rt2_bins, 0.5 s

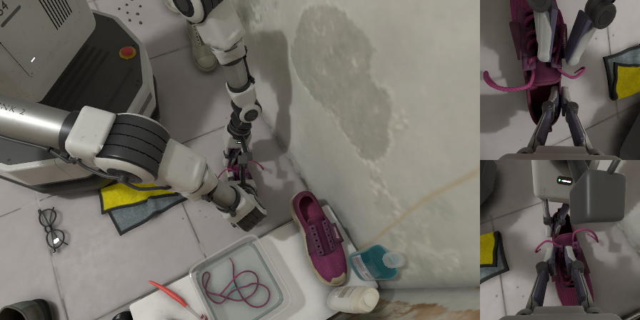R 584 -48 105, -29 61 -73, 91 42 -1, 18. L 539 7 65, -8 -38 -92, -85 -45 26, 4. Camera 648 -360 947, -8 40 -91, 95 32 5

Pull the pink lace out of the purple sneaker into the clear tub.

0 128 128 128 128 128 128 206 128 128 128 128 128 128 254
